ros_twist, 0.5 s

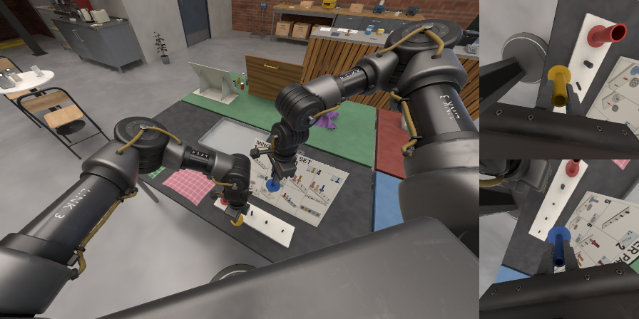R 398 -223 311, 0 0 -100, 100 -1 0, 17. L 359 -70 152, 0 0 -100, 75 -66 0, 23. Base. Head -14 50. Camera 122 -21 797, 62 -16 -77, -25 -97 0

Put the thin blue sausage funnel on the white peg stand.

right_twist: {linear: {x: 0.001, y: 0.003, z: 0.000}, angular: {x: -0.01, y: 0.00, z: 0.02}}
right_gripper: {position: 0.010}
left_twist: {linear: {x: 0.001, y: 0.003, z: 0.001}, angular: {x: 0.00, y: 0.00, z: 0.00}}
left_gripper: {position: 0.015}
cmd_vel: {linear: {x: -0.009, y: 0.000}, angular: {z: -0.046}}
head: {pan: 0.00, tilt: 0.00}
